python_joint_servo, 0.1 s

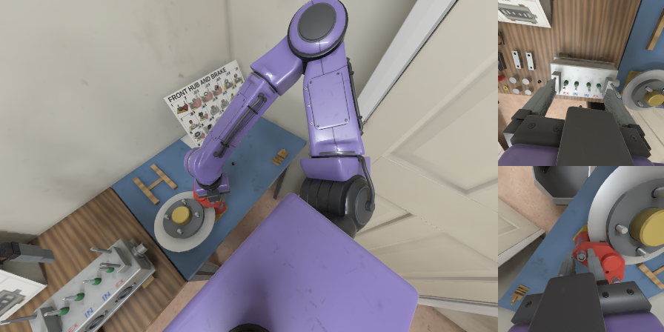R joints 136 34 38 136 -59 -59 -51, 336 -138 119, 0 0 -100, 56 83 0, 26. L joints 164 -7 -10 115 28 -60 0, 448 286 244, 0 0 -100, 0 -100 0, 94. Torso joints 756. Base. Head -46 56. Camera 100 -51 660, 39 -40 -83, -72 -70 0
right.servo_j([2.369, 0.591, 0.671, 2.377, -1.034, -1.029, -0.888])
right.gripper.move(0.026)
left.servo_j([2.860, -0.120, -0.180, 2.001, 0.491, -1.044, 0.003])
left.gripper.move(0.094)
torso.move(0.756)
base.move(0.000, 0.000, 0.000)
head.move(-0.800, 0.982)

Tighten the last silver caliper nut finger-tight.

right.servo_j([2.278, 0.676, 0.749, 2.377, -1.077, -1.142, -1.435])
left.servo_j([2.858, -0.120, -0.179, 2.002, 0.491, -1.041, 0.002])
head.move(-0.798, 0.981)
